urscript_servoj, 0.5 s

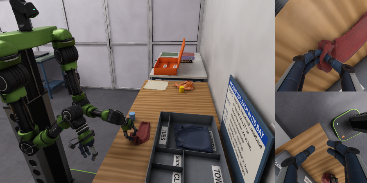R joints -4 -6 139 -18 -95 -160, 421 -234 192, 0 0 -100, -91 42 0, 30, tips 0 -24 145, 12 23 147, -12 23 146. L joints -25 3 97 -47 -78 -113, 530 125 35, 16 13 -98, 74 64 20, 2, tips 0 13 146, 12 -6 147, -12 -6 147. Torso joints 648. Base. Camera 839 -819 849, -23 88 -42, 97 24 -5
servoj([-0.0615, -0.1096, 2.4206, -0.3107, -1.6642, -2.7858]) # right
rq_move(194) # right
set_thumb([0.000, -0.024, 0.145]) # right
set_index([0.012, 0.023, 0.147]) # right
set_middle([-0.012, 0.023, 0.146]) # right
servoj([-0.4397, 0.0478, 1.6978, -0.8243, -1.3605, -1.9653]) # left
rq_move(251) # left
set_thumb([0.000, 0.013, 0.146]) # left
set_index([0.012, -0.006, 0.147]) # left
set_middle([-0.012, -0.006, 0.147]) # left
set_torso([0.648])
set_base([0.000, 0.000, 0.0000])

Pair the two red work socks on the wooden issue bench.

servoj([-0.0618, -0.1104, 2.4217, -0.3110, -1.6644, -2.7857]) # right
set_index([0.012, 0.024, 0.146]) # right
set_middle([-0.012, 0.024, 0.147]) # right
servoj([-0.2528, 0.1785, 1.6542, -0.4986, -1.5438, -2.0878]) # left
rq_move(255) # left
set_thumb([0.000, -0.014, 0.131]) # left
set_index([0.012, 0.015, 0.136]) # left
set_middle([-0.012, 0.016, 0.136]) # left
set_base([0.000, 0.000, 0.0001])
